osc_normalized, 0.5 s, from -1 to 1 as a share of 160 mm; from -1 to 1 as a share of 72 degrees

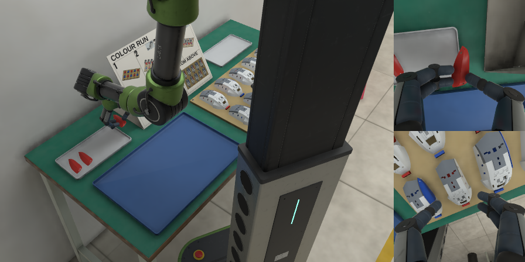R 377 -236 82, 4 0 -100, 12 -99 0, 68, tips 0 -43 145, 12 42 147, -12 42 147. L 443 323 60, 1 -4 -100, 27 -96 4, 18, tips 0 18 129, 12 -17 131, -12 -17 130. Base. Camera -625 463 1050, 66 -27 -70, -38 -92 0

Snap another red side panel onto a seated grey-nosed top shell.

[-0.001, 0.003, -0.153, 0.000, 0.000, 0.000, -0.08, 0.000, 0.000, 0.000, 0.000, 0.000, 0.000, 0.000, 0.000, 0.000, 0.000, 0.000, 0.000, 0.000, 0.000, 0.000, 0.74, 0.000, 0.000, 0.000, 0.000, 0.000, 0.000, 0.000, 0.000, 0.000, 0.000, 0.000, 0.000]
